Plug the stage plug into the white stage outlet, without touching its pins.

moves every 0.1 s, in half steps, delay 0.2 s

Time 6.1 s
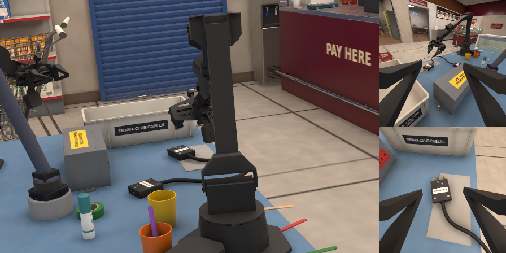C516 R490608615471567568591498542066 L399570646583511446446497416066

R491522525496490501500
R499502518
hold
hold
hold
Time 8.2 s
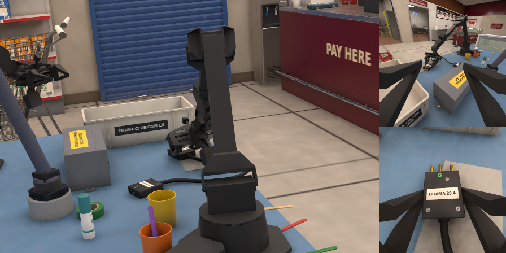C516 R486626621466571561587499549055 L399570646583511446446497416066

R498482512504500500490
R498482512504500500490
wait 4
R497452514510498503500
R493424516514492503500
R484396513515482505500
R474376515517472504500
R464384512514462503500
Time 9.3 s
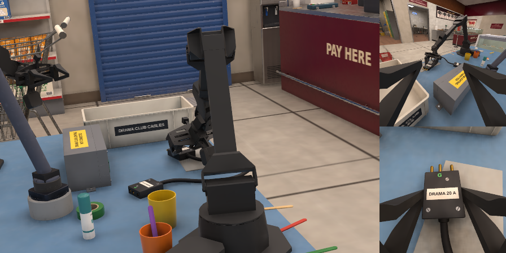C516 R485624621463571560585500552054 L399570646583511446446497416066

R457408511512456502500
R454426508509452501500
R454438508506450500500
R455456505504448499500
R456468503503446497500
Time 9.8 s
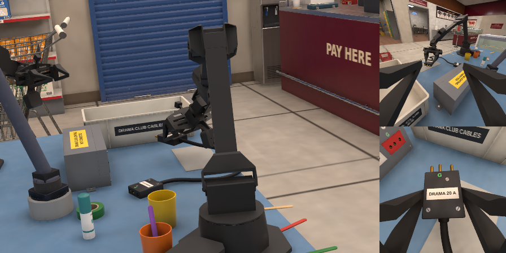C516 R477611621446569549566499575054 L399570646583511446446497416066

R455470501505446496500
R454472499506446498500
R452472498506446500500
R450474499504446500500
R449474497505446502500
